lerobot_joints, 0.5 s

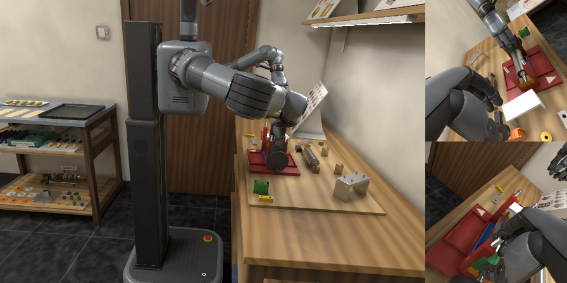R joints 58 72 -71 134 94 -45 -26, 400 -56 879, -2 2 -100, -5 100 2, 22, tips 17 26 123, 25 65 125, 6 64 125, -14 64 121. L joints 4 65 11 128 101 -88 -34, 435 270 986, 0 0 -100, -27 96 0, 30, tips 17 -23 123, 26 -70 125, 6 -70 125, -15 -70 121. Torso joints 623. Base. Camera 200 -1069 1283, -4 93 -37, 100 6 4
{"right_j1.pos": 58.2, "right_j2.pos": 72.4, "right_j3.pos": -70.7, "right_j4.pos": 134.0, "right_j5.pos": 93.9, "right_j6.pos": -44.9, "right_j7.pos": -26.5, "right_grip.pos": 23, "right_thumb_x.pos": 17.0, "right_thumb_y.pos": 25.8, "right_thumb_z.pos": 123.5, "right_index_x.pos": 25.1, "right_index_y.pos": 64.8, "right_index_z.pos": 125.0, "right_middle_x.pos": 5.6, "right_middle_y.pos": 64.0, "right_middle_z.pos": 124.7, "right_ring_x.pos": -14.1, "right_ring_y.pos": 63.9, "right_ring_z.pos": 121.0, "left_j1.pos": 4.4, "left_j2.pos": 64.5, "left_j3.pos": 11.4, "left_j4.pos": 128.4, "left_j5.pos": 100.5, "left_j6.pos": -87.5, "left_j7.pos": -34.1, "left_grip.pos": 31, "left_thumb_x.pos": 16.9, "left_thumb_y.pos": -23.4, "left_thumb_z.pos": 123.5, "left_index_x.pos": 25.6, "left_index_y.pos": -69.8, "left_index_z.pos": 124.7, "left_middle_x.pos": 5.6, "left_middle_y.pos": -70.4, "left_middle_z.pos": 124.8, "left_ring_x.pos": -14.7, "left_ring_y.pos": -70.3, "left_ring_z.pos": 121.1, "t1.pos": 623.4, "forward.pos": 0.0, "left.pos": 0.0, "turn_left.pos": 0.0}

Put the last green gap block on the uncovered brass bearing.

{"right_j1.pos": 63.9, "right_j2.pos": 76.7, "right_j3.pos": -64.3, "right_j4.pos": 136.8, "right_j5.pos": 104.2, "right_j6.pos": -49.5, "right_j7.pos": -25.3, "right_grip.pos": 32, "right_thumb_x.pos": 17.0, "right_thumb_y.pos": 23.2, "right_thumb_z.pos": 123.5, "right_index_x.pos": 26.1, "right_index_y.pos": 70.8, "right_index_z.pos": 125.0, "right_middle_x.pos": 5.6, "right_middle_y.pos": 70.0, "right_middle_z.pos": 124.7, "right_ring_x.pos": -15.1, "right_ring_y.pos": 69.9, "right_ring_z.pos": 121.0, "left_j1.pos": 4.3, "left_j2.pos": 64.4, "left_j3.pos": 11.2, "left_j4.pos": 128.4, "left_j5.pos": 100.4, "left_j6.pos": -87.4, "left_j7.pos": -34.3, "left_grip.pos": 32, "left_thumb_x.pos": 17.0, "left_thumb_y.pos": -23.8, "left_thumb_z.pos": 123.5, "left_index_x.pos": 25.3, "left_index_y.pos": -69.6, "left_index_z.pos": 124.6, "left_middle_x.pos": 5.6, "left_middle_y.pos": -70.4, "left_middle_z.pos": 124.7, "left_ring_x.pos": -14.2, "left_ring_y.pos": -69.9, "left_ring_z.pos": 121.1, "t1.pos": 624.9, "forward.pos": 0.0, "left.pos": 0.0, "turn_left.pos": 0.0}
